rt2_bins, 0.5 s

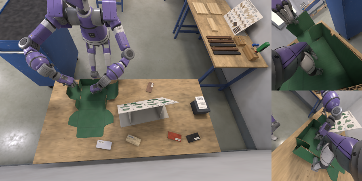R 508 -149 129, 10 -9 -99, 4 100 -9, 19, tips 16 18 107, 18 60 108, 6 43 74, -10 40 66. L 513 26 16, 0 0 -100, -7 100 0, 25, tips 17 -17 124, 16 -69 124, 7 -44 73, -10 -41 64. Base. Camera 1019 259 1039, -44 10 -89, 8 99 8

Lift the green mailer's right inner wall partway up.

0 128 120 126 129 128 128 218 127 129 128 128 123 128 128 128 128 128 128 128 128 128 128 128 128 128 189 128 128 128 128 128 128 128 128 128 128 128 128 128 128 128
